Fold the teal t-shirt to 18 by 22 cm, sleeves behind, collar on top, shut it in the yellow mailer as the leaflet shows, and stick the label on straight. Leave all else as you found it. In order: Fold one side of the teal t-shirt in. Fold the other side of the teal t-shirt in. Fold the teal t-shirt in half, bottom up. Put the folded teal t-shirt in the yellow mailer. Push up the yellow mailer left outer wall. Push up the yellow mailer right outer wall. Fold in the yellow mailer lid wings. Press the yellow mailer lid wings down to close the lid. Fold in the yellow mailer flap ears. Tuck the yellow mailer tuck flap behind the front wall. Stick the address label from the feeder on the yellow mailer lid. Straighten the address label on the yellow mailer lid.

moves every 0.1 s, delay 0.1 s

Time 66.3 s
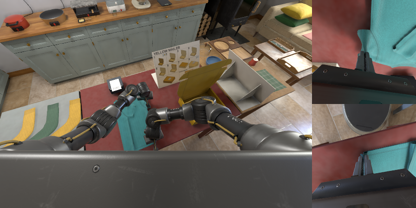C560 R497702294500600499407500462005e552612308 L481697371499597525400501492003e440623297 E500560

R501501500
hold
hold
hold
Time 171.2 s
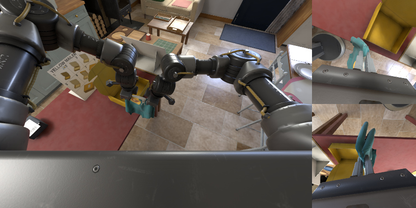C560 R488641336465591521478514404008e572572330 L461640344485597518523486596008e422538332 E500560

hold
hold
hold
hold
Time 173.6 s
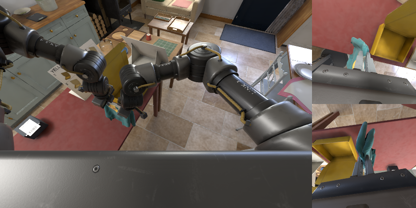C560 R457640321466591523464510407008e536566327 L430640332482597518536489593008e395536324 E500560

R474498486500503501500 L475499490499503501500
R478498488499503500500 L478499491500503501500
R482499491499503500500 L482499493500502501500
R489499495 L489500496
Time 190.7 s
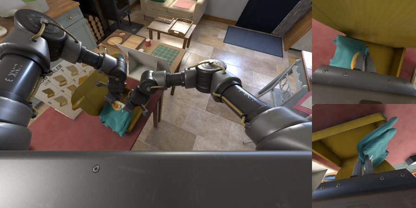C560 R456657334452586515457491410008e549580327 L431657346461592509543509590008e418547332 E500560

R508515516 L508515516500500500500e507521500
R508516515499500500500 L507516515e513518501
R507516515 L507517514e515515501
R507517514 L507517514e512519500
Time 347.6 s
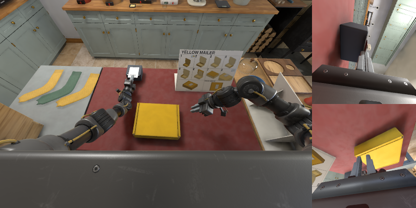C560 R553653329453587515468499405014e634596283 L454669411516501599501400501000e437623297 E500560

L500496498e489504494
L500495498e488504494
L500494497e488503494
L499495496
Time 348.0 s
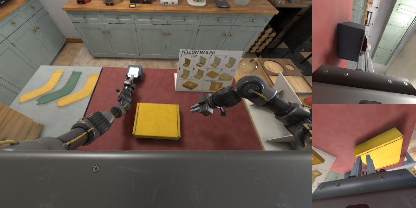C560 R553653329453587515468499405014e634596283 L454667410516501599501400501000e432625294 E500560

L500495496500501499500
L499494497
L499494497500500500500
L500496498
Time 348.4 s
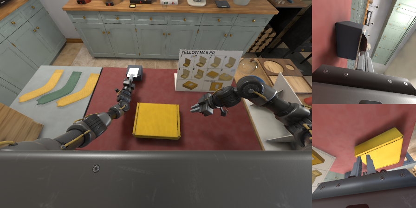C560 R553653329453587515468499405014e634596283 L454665409516501599500400501000e427626292 E500560

L500498499
hold
hold
L500499500
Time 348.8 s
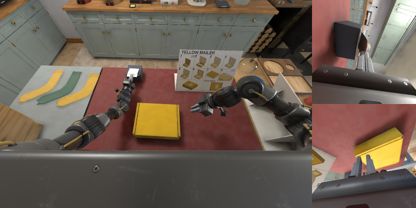C560 R553653329453587515468499405014e634596283 L454664409516502599500400501000e426627291 E500560

L500495500
L500489499
L500486497
L499485496
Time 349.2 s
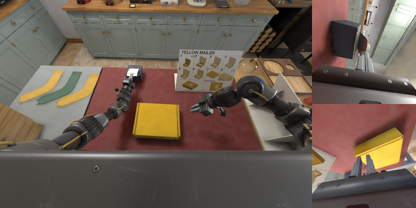C560 R553653329453587515468499405014e634596283 L454660408516502599500400502000e422627290 E500560

L500485496
L500484495
L501485493
L500486492
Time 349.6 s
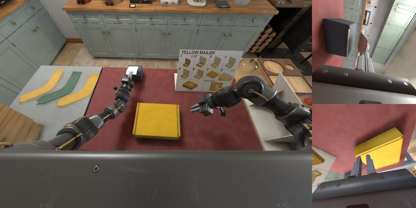C560 R553653329453587515468499405014e634596283 L454655406516502599500400502000e417627288 E500560

L500486491
L501486491
L502488489
L504489486
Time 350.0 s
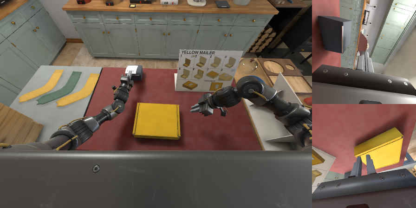C560 R553653329453587515468499405014e634596283 L455649402516502599500400502000e411628284 E500560

L507489481
L509488478
L511489474
L513491472
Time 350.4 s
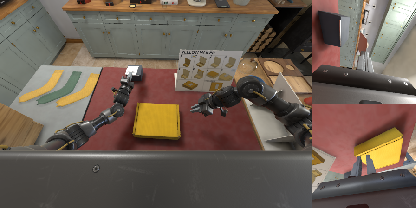C560 R553653329453587515468499405014e634596283 L458645394516502599500400502000e408629280 E500560

L514493470
L515494469
L518497467
L521498465500500500500
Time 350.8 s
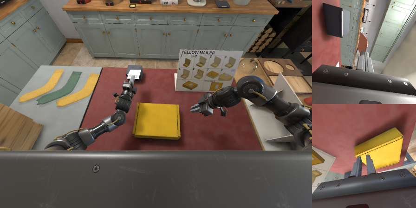C560 R553653329453587515468499405014e634596283 L465642380516502599500400502000e407633271 E500560

L524499462
L526499461499500500500
L529499459
L529499459e518510477
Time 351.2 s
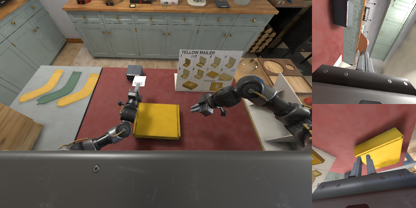C560 R553653329453587515468499405014e634596283 L475641364516503599501400503000e413638261 E500560

L529499459
L526499462500500500500
L524500464
L522501466
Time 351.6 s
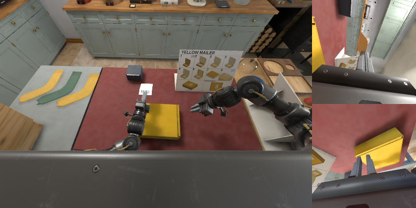C560 R553653329453587515468499405014e634596283 L487641348517503599501400503000e421641251 E500560

L521501467499500500500
L520500468
L519500470
L518501471
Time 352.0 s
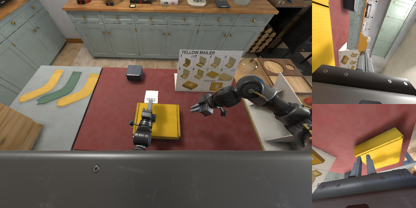C560 R553653329453587515468499405014e634596283 L495641334517504598501400504000e428643241 E500560

L517501473e513501484
L516501475499500500500
L514501477
L512501479
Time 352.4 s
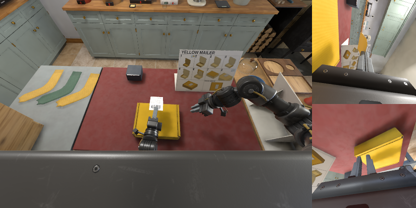C560 R553653329453587515468499405014e634596283 L502642323517505598501400505000e434643234 E500560

L508500487
hold
L500500500
hold
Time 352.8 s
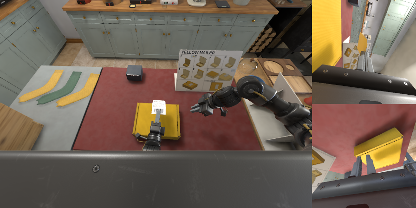C560 R553653329453587515468499405014e634596283 L504642320517505598501400505000e436643231 E500560

hold
R496500500500499498500 L501503498499501500500
R491501501500498497500e492498514 L502506496
R487502502499497496500e488496520 L502509495498500501500
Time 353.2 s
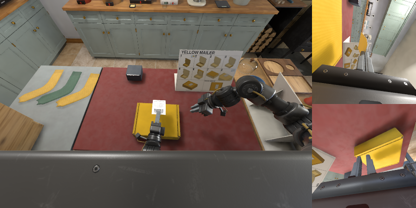C560 R551653329454588514469499405014e632596286 L504643319517506598501400506000e435643231 E500560

R487502503499496495497e487496521 L502510496497500501500
R486502502499496495500e485495523 L503511496497500500500
R486502502499496495500e485492525 L503511495497500500500
R485502502499496495500e484490526 L503511495497500501500
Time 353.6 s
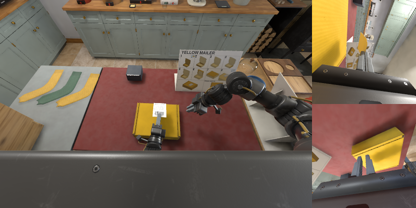C560 R546655330460591510474500403011e626594295 L505648317517510598501400510000e437643229 E500560

R484502502499496495500e483489526 L502511496497501501500
R484502502499496495500e481488526 L501512497
R484502502499496494500e480487526 L501512497498500500500
R484502502499496494500e479487525 L501512497498500500500
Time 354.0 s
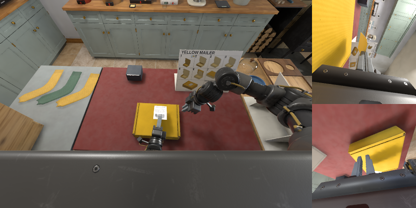C560 R540655331465593508479500402011e621590303 L506652316518513598502401512000e437642228 E500560

R485502502499496495500e478487524 L501511497498500500500
R486503502499496495500e479489521 L500511498498500501500
R487502502499497495500e479491518 L501510499498500501500
R487501502499497496500e480491516 L501509499498500500500
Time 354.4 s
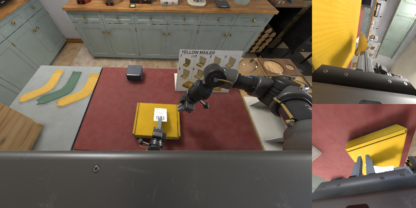C560 R533657332473596504485500401011e610584314 L507657315518516597503401516000e438642227 E500560

R489501502499497497500e482491514 L500509499498500500500
R493501501500498498500
hold
hold
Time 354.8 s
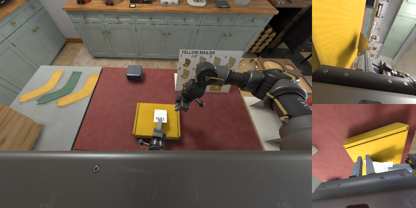C560 R530657332476597503488500401011e605582318 L507659315518518597503402517000e438642227 E500560

hold
L500501500
R500500500 L500502500500500499500
L500503500
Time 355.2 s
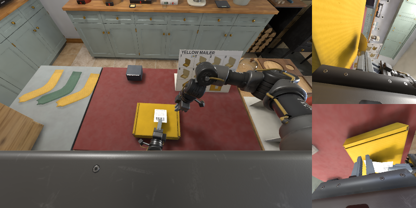C560 R530657332476597503488500401011e605582318 L507659315518518597503402517000e438642227 E500560

L500503499500499499500
L501503499
L501503500
L500503500
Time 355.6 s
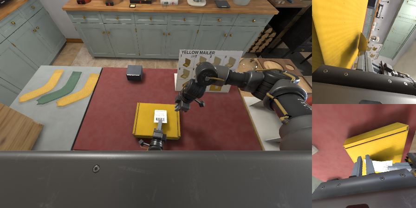C560 R530657332476597503488500401011e605582318 L507661315517517597502402517000e438642227 E500560

L500504500
L500505499
L500505498
L500505497
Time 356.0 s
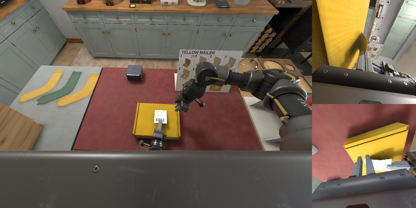C560 R530657332476597503488500401011e605582318 L507662315517517597502402517000e439642227 E500560

L500506497
L500506497
L499506497
L499505498
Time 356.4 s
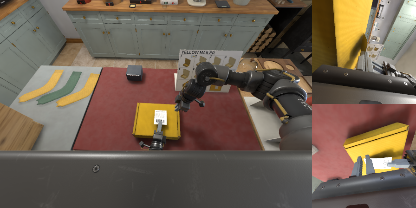C560 R530657332476597503488500401011e605582318 L507665313517517597502402517000e439642226 E500560

L500505498
L500504499
L500504499
L500503499
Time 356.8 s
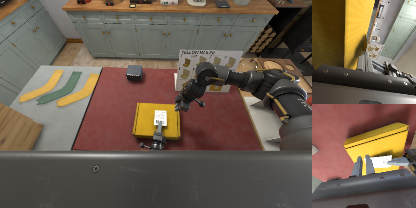C560 R530657332476597503488500401011e605582318 L507667313517517597502402517000e439642226 E500560

L500503499
hold
hold
hold
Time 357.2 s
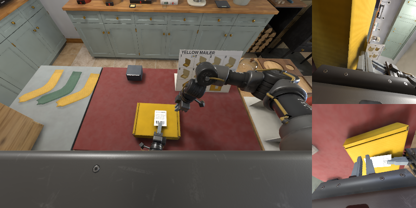C560 R530657332476597503488500401011e605582318 L507668313517517597502402517000e439642225 E500560

R491502500499499498500e487494509
R482504501499499496503e474490516
R476505501499498495500e465486520
R475506501500498494497e462487519
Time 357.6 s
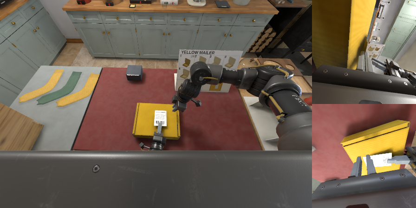C560 R526658332479598502489500401014e600580321 L507668313517517597502402517000e439642225 E500560

R476507501500498494500e460487517
R478507500499498494500e460488514
R480508500499498494497e462491511
R481509500500498495500e465494508
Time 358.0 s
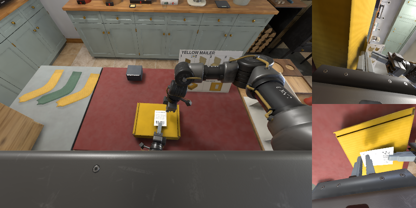C560 R515662333489599500492500400007e580574329 L507668313517517597502402517000e439642225 E500560

R483510500500499496500
R485509501500499497500
R487510500500499497500
R489510500500499497500
